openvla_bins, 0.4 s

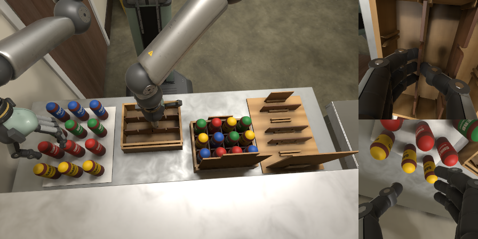R -363 75 568, 18 57 80, 75 -60 26, 48, tips 0 -33 145, 23 32 146, 0 32 146, -23 32 146. L -89 -14 779, -3 23 97, 7 97 -23, 0, tips 0 10 145, 23 -7 147, 0 -7 147, -23 -7 147. Base. Camera 769, 1 -39 -92

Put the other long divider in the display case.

128 128 128 128 128 128 96 128 128 128 128 128 128 128 128 128 128 128 128 127 128 127 128 128 128 5 128 129 128 128 125 128 128 125 128 128 125 128 128 128 128
